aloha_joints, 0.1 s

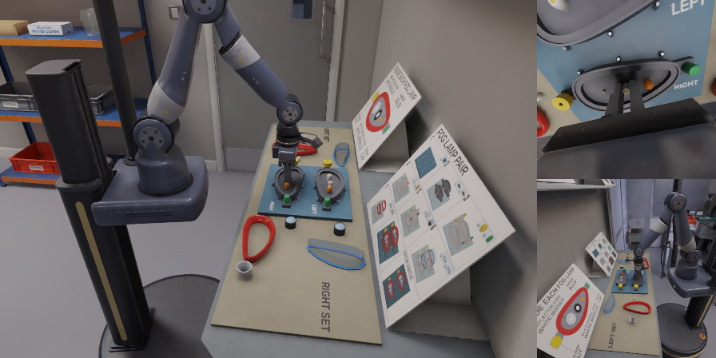R joints 2 32 107 0 41 9, 427 -14 47, 1 0 -100, -20 -98 0, 13. Torso joints 542. Base. Camera 307 -953 625, 6 85 -52, 100 -7 -1
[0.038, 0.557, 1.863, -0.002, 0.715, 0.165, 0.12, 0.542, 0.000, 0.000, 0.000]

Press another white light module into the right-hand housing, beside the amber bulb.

[0.038, 0.562, 1.865, -0.001, 0.712, 0.164, 0.06, 0.542, 0.000, 0.000, 0.000]
